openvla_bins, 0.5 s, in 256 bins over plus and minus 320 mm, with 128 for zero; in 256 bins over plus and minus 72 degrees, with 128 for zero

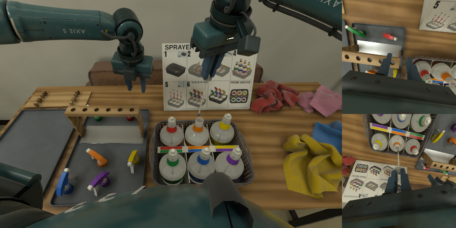R 93 -104 402, -7 53 84, -90 32 -28, 9. L -117 -91 550, -7 54 84, 99 14 0, 36. Base. Head 15 48. Camera 1376, 0 -67 -74

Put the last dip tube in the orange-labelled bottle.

128 128 128 128 128 128 15 116 133 145 122 85 70 84 128 128 128 128 128
